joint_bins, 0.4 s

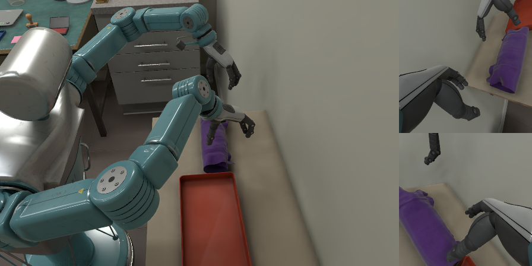R joints 133 11 -96 81 -98 71 -122, 636 26 94, 0 0 -100, 96 28 0, 96, tips 15 -9 124, 21 103 125, 4 103 125. L joints 132 55 -94 90 101 -67 4, 637 271 103, 0 0 -100, -85 53 0, 60, tips 15 -9 124, 21 -84 125, 4 -84 125. Torso joints 104. Base. Camera 545 -572 717, 1 70 -71, 100 -4 -2

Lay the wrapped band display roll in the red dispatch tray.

133 108 126 125 125 142 164 255 128 128 128 128 128 128 128 128 128 134 147 127 137 110 119 158 158 128 128 128 128 128 128 128 128 128 128 128 128 128
